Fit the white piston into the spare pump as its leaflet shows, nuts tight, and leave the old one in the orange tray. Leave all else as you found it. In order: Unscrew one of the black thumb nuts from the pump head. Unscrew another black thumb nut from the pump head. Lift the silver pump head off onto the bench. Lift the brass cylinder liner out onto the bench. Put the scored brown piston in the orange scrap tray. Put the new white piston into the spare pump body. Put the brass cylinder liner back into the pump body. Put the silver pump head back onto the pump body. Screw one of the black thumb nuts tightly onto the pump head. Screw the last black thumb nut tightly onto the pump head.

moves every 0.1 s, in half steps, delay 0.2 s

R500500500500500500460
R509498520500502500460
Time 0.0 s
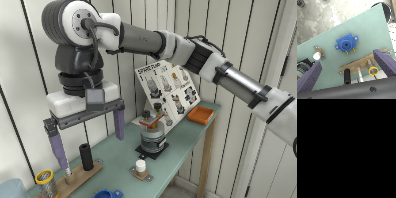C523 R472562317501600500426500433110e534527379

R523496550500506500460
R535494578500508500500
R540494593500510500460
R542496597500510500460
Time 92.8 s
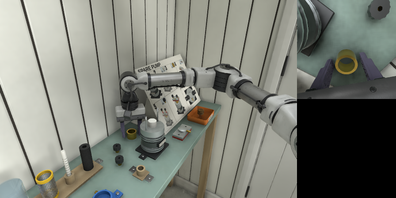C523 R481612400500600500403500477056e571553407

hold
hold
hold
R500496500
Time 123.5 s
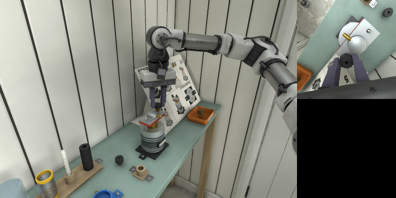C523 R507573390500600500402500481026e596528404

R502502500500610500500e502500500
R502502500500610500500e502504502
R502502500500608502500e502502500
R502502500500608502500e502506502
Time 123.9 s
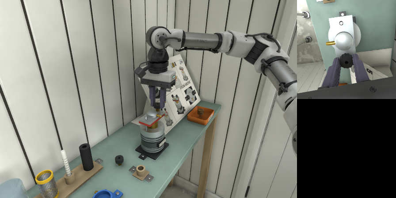C523 R507573390500600500419500558026e596526403

R502502500500608500500e500502500
R502502500500608500500e500500500
R502502500500608500500e500500500
R502502500498608500500e502494498
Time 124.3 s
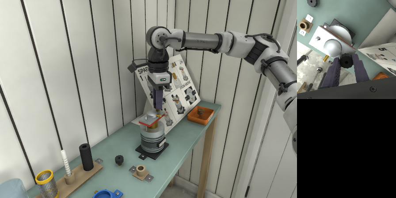C523 R507573390500600500486500599026e596527403

R502502500498610500500e500500500
R502502500500610500500e502500500
R502502500500608500500e500506502
R502502500500608500500e502502500
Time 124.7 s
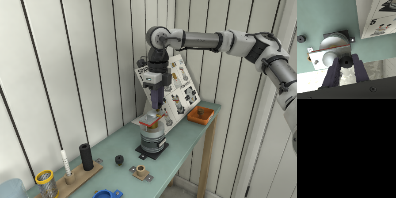C523 R507573390500600500563500578026e596526403

R502502500500608502500e502502500
R500502500500608502500e502500500
R500502500500608502500e502506502
R500502500500610502500
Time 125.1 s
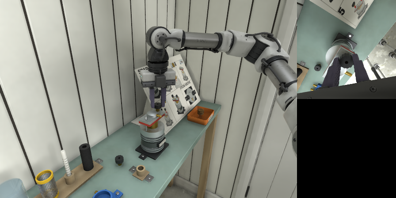C523 R507573390500600500600500508026e596526403

R500502500500602502512e505488495
R500502500500564500500
hold
R500500500
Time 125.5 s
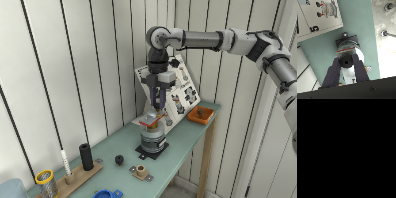C523 R507573390500600500575500434026e596524402

R500498500500492502500e501510504
R500500500500454500500e496524512
R500500500500414500500
R500500500500396500500
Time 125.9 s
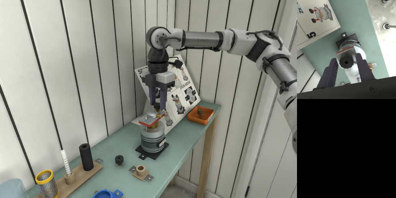C523 R507573390500600500570500428038e596525402

R500500500500392500500
R500500500502390500500
R500500500502392500500e495518505
R500500500500392500500e496506501
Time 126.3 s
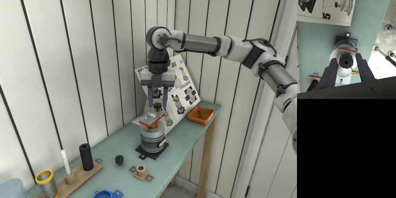C523 R507573390500600500600500492038e595532405

R500500500500392498500e496506501
R500500500500392500500e500500500
R500500500500392500500
R500500500502392500500e502494498
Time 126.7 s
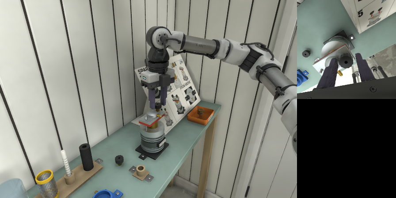C523 R507573390500600500574500567038e594535406

R500502500500390500500e500496498
R500500500500390500500e502496498
R500500500500392500500e500500500
R500500500502392500500e496504501
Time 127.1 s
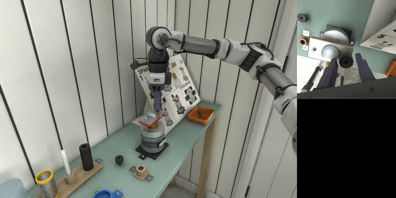C523 R507573390500600500502500600038e594535406

R500500500500392500500e500498500
R500500500500392500500
R500500500500392500500e500494498
R500500500500390498500
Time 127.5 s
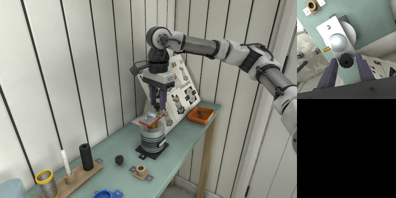C523 R507574390500600500429500570038e594535406

R500498500502392498500e500496498
R500500500500392500500e502496498
R500500500500392500500e502500500
R500500500500392500500e500494498
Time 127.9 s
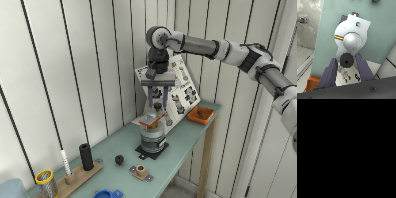C523 R507573390500600500400500497038e594535406

R500500500500398500500
R500500500500436500500
hold
hold
